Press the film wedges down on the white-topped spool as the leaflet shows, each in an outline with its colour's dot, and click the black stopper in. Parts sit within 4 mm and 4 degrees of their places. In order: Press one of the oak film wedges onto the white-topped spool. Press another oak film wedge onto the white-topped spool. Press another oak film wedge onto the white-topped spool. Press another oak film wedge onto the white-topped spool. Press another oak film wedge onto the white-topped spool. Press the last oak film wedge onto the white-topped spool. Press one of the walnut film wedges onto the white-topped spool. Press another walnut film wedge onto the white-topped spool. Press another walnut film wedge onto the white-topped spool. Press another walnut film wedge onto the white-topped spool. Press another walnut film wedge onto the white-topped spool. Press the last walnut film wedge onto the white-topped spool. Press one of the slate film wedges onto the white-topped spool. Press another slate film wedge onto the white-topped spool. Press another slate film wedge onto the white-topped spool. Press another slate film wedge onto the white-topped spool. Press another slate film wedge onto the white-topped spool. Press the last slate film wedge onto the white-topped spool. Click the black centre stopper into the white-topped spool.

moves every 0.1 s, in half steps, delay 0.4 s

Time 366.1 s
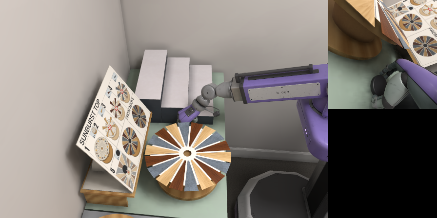C544 R516766492492598515412500452055t515511622i524582623m506580623r492532579l482532571e565708494

Ri500496500
Ri500495500
Rt500503500i500498500m500499500
Rt500511499i499496500m500495499r500499498l501500499
Rt501518497i499493499m500492498r500499496l501499496
Rt502520496i499489498m500491497l502499496
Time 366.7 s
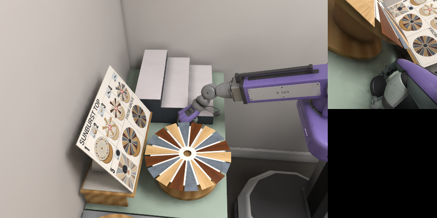C544 R516766492492598515412500452054t515509622i524577623m506580623r492532579l482532571e565708494

Ri499488498m500491498r500499496l502499496
Rt501519496i498486498m500489498r500499496l502499496
Rr500499496l501499496
Rr500499496l501499496
Rr500499496l500500497
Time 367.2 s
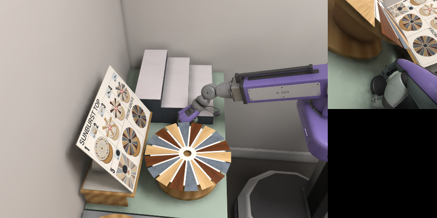C544 R516766492492598515412500452049t515513622i524577623m506578623r492531576l483531567e565708494

Rr500499496l500500497
R502484500r500499496
R500464502500502500500r500499496l500501498
R496432509
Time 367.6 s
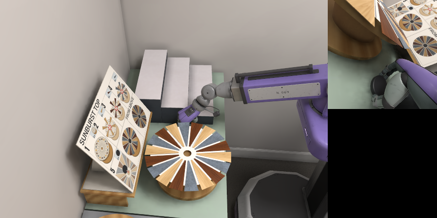C544 R516766492492598515412500452049t515513622i524577623m506578623r492529571l484530561e565708494

R492406515r500500497l500501499
R489384520
R487378519500498500500
R486378507500494500500r500501498
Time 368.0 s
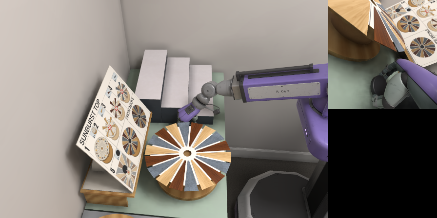C544 R515762492492598515412500453049t515513622i524577623m506578623r492528567l483530558e565706493

R488388482500486500500
R495426437500474500500
R501466397500462500500
R505492375500458500500
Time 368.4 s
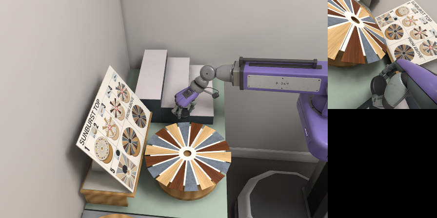C544 R513739495492598515412500452049t515513622i524577623m506578623r492528565l483531557e564689496

R506500370498456500500
R509502368498454500500
R508502372498454500500
R506504378498458500500
